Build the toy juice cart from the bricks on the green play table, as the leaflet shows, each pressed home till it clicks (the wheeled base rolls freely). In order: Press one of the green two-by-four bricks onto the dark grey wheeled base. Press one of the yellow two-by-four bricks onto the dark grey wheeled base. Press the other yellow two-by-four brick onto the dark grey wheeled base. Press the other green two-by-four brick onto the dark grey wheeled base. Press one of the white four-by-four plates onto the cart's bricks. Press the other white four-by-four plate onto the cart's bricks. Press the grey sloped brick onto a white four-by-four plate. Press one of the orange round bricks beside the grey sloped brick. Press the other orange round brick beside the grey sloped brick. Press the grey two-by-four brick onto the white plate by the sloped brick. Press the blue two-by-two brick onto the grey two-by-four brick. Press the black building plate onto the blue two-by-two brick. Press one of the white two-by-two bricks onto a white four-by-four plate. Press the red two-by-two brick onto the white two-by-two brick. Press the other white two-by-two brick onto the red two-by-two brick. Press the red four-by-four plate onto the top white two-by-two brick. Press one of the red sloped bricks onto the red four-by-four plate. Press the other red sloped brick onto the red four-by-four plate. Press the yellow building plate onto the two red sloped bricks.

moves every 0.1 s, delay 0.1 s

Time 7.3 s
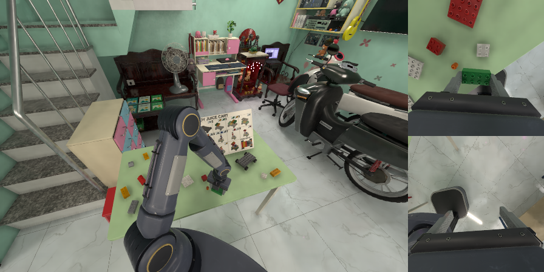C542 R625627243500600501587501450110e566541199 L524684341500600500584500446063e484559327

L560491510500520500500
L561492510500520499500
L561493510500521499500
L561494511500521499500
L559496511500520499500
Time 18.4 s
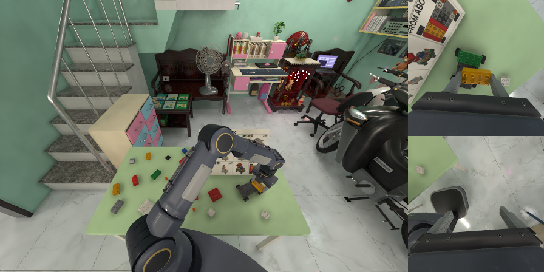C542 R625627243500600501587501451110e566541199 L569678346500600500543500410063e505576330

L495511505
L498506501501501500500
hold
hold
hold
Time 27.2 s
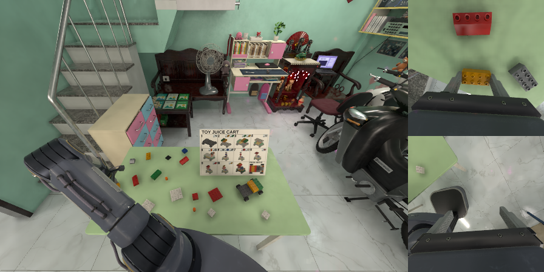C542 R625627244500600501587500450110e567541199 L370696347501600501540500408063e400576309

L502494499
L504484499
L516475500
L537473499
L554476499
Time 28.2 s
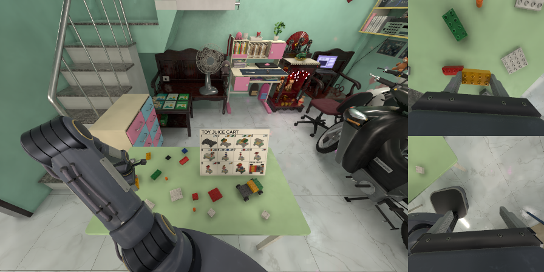C542 R625627244500600500587500450110e566541199 L414680346500600500539500408063e421555307

L566494498
L567495498
L566495498
L566496499
L565496499
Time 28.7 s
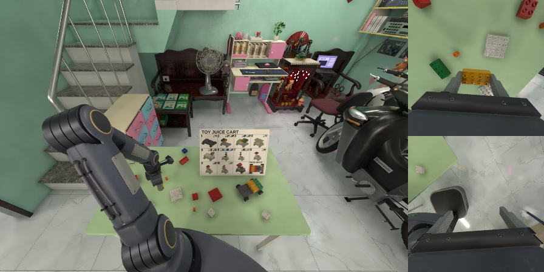C542 R625627244500600501587500450110e566541199 L445678346500600500539500408063e433550311

L566497498
L566498498
L567498498
L567498498
L566498499
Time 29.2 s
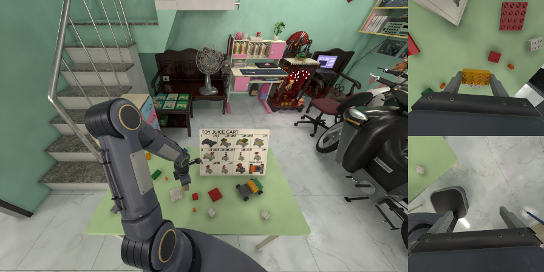C542 R625627244500600500587500450110e566541199 L483677345500600500539500408063e450550319

L567499499e537508516
L566499499e538510515
L566500498e541511513
L567500498500501500500e544512510
L565501498e543514508
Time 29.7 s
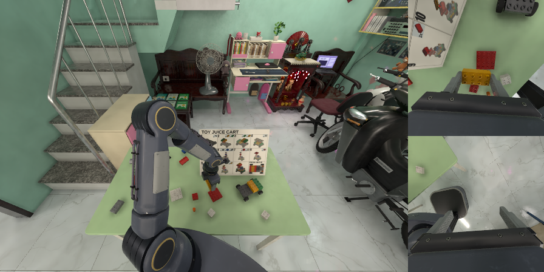C542 R625627243500600500587500450110e566541199 L518677345499600500539500408063e471555327

L566501498
L566501499
L566502498
L562503498
L554504498
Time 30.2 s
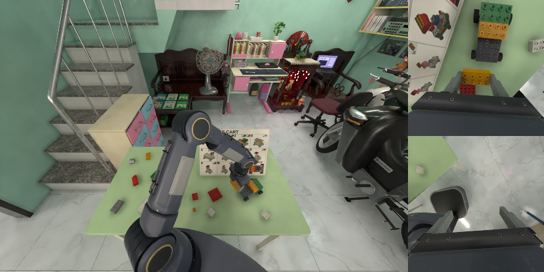C542 R625627243500600501587500450110e566541199 L548678344499600500539500408063e494565328

L542505499
L524507500
L511506500
L503503500
hold
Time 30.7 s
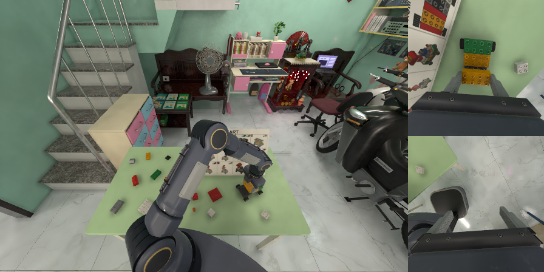C542 R625627243500600501587501450110e566541199 L561681344500600500539500408063e503572328

hold
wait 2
L497499500
hold
L497499500
hold
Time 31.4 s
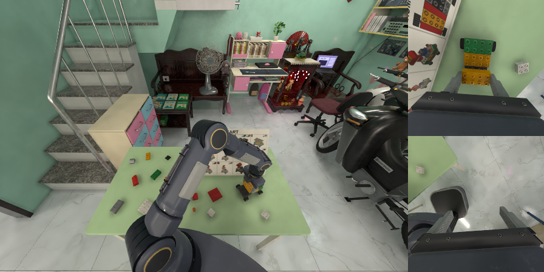C542 R625627243500600501587501450110e566541199 L561681344500600500538500408063e503572328

hold
hold
L500508500
L501515501
L501515501
L501508500
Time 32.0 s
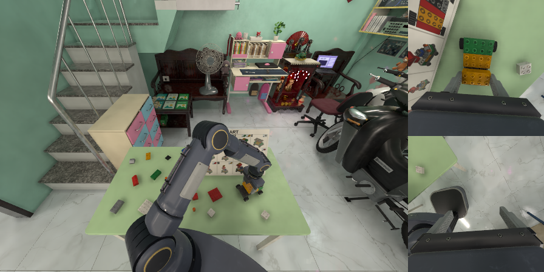C542 R625627243500600501587501450110e566541199 L561685344499600500539500408063e505575329

L500503500
L500502500
L499503500
L499505499
L499510499
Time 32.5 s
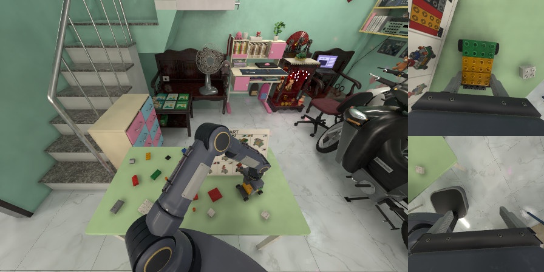C542 R625627243500600501587501450110e566541199 L562687345500600500538500408063e506576330

L498515499
L497515498500500500500
L496512498
L496507498
L497501498
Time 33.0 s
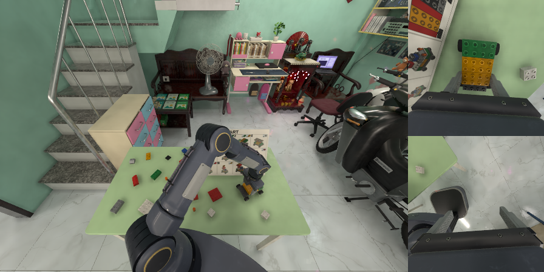C542 R625627244500600501587501450110e566541200 L562688345501600501538501408063e506576330

L497500499
hold
hold
L498500499
hold
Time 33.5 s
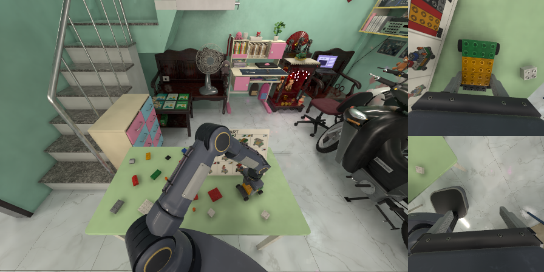C542 R625627243500600501587501450110e566541199 L562688345501600501538501408063e506576329

hold
hold
L499500499499500501515
hold
hold
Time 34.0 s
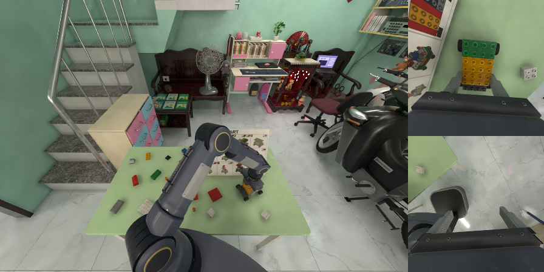C542 R625627243500600501587501450110e566541199 L562688345500600500538500408063e506576329

hold
L499497500
L499488500
L497477500500499499500
L487465501500495499500
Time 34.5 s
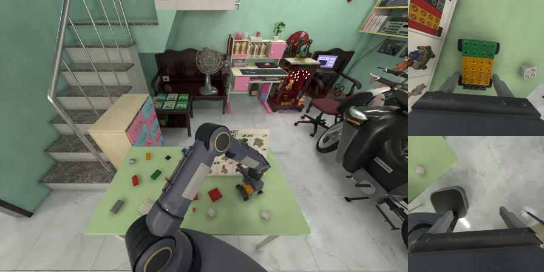C542 R625627243500600501587501450110e566541199 L561684344500600500539500408078e504573329

L473462504500489500500
L456471509500481500500
L443483511500475500500
L436492512500472500500
L437496511500472500500e463482497
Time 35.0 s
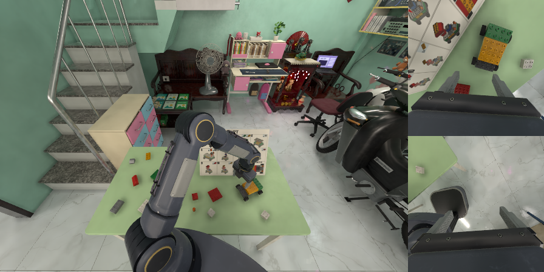C542 R625627243500600501587501450110e566541199 L542672348501600500564500423078e487559325

L437500511500472501500
L436501512500472501500
L437502511500472500500
L436503512500471500500
L438505511500472500500
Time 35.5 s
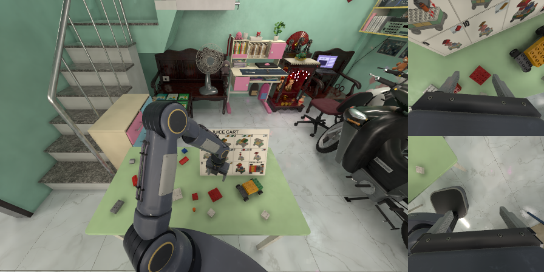C542 R625627243500600501587501451110e566541199 L509672354500600500593500464078e469552323

L438506511500473500500
L438506511500473500500
L439506511500473500500
L437507511500472501500
L437508512500472501500
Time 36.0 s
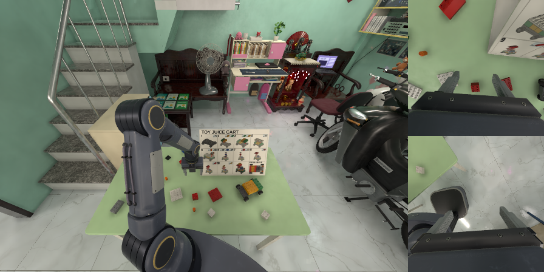C542 R625627244500600501587501450110e566541199 L474676361500600500598500519078e456552322

L437508512500472500500
L438509511500473500500
L438510511500472500500
L440511511500473500500
L438511511500473500500
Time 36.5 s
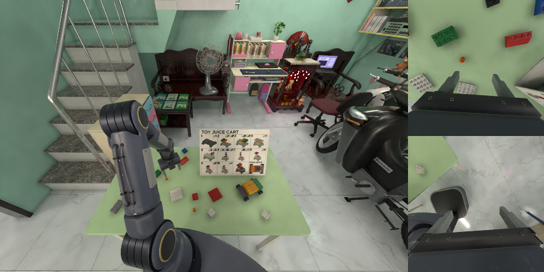C542 R625627243500600501587501450110e566541199 L445681367500600500580500560078e444556326

L443512510500475500500
L454512508501479501500
L469511505501486501500
L484506502500493500500
hold
